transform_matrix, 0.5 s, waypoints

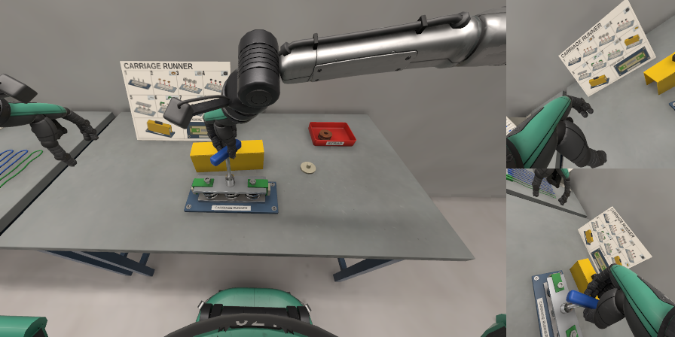R 428 78 1014, 0 0 -100, 77 64 0, 20, tips 7 25 124, 20 56 124, 4 62 126, -12 68 123, -30 67 110. L 426 417 1017, 0 0 -100, -99 -16 0, 72, tips 15 -3 124, 24 -90 125, 6 -90 125, -10 -40 66, -22 -39 59. Base. Camera 139 1 1287, 65 2 -76, 2 -100 0
right matrix: -0.641 0.768 0.001 0.428 0.768 0.641 -0.003 0.078 -0.003 -0.001 -1.000 1.014; gripper: 0.020; thumb: 0.007 0.025 0.124; index: 0.020 0.056 0.124; middle: 0.004 0.062 0.126; ring: -0.012 0.068 0.123; little: -0.030 0.067 0.110
left matrix: 0.160 -0.987 -0.002 0.426 -0.987 -0.160 -0.004 0.417 0.004 0.003 -1.000 1.017; gripper: 0.072; thumb: 0.015 -0.003 0.124; index: 0.024 -0.090 0.125; middle: 0.006 -0.090 0.125; ring: -0.010 -0.040 0.066; little: -0.022 -0.039 0.059
base: 0.000 0.000 0.000

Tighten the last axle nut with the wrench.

right matrix: -0.761 0.648 -0.002 0.428 0.648 0.761 0.004 0.079 0.004 0.002 -1.000 1.013; gripper: 0.016; thumb: 0.015 0.030 0.125; index: 0.021 0.063 0.125; ring: -0.012 0.066 0.121; little: -0.028 0.069 0.110
left matrix: 0.160 -0.987 -0.003 0.426 -0.987 -0.160 -0.004 0.418 0.004 0.003 -1.000 1.017; little: -0.021 -0.039 0.059
